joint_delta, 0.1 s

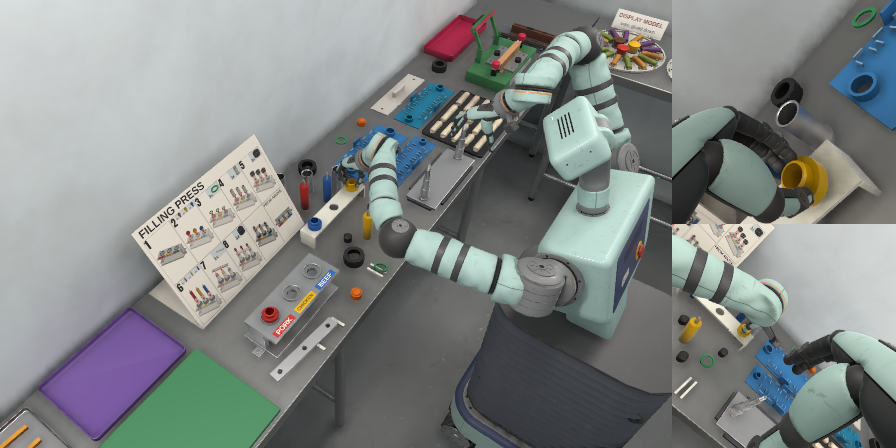R joints 157 50 -81 106 -111 113 -127, 406 10 344, 0 0 -100, 100 0 0, 81, tips 13 -10 103, 18 89 104, 3 90 105. L joints 103 39 -71 72 84 -86 85, 709 68 82, 0 0 -100, -100 -2 0, 25, tips 13 -22 104, 18 -58 105, 3 -60 105. Torso joints 124. Base. Camera 60 1016 1181, 40 -53 -75, -80 -60 0

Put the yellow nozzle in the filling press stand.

L525509513497533470493485t501490497i500507498m500503499
